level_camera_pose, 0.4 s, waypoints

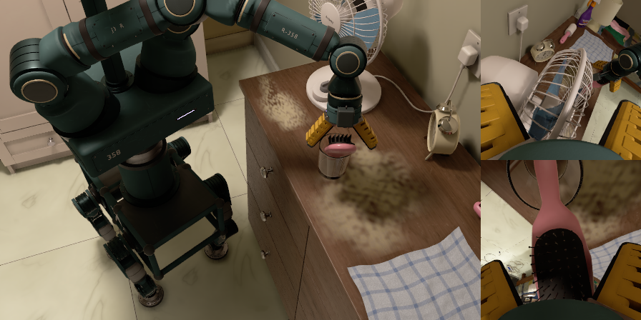R 192 770 671, 0 94 -35, 99 -4 -11, 87. L 222 536 1033, 49 54 -69, -70 -23 -67, 87. Camera 926, -2 77 64, 100 3 0
R548692418500594465599496489087 L555634508549554431430477433087

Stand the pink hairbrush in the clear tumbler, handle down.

R548687421500594465599496489087
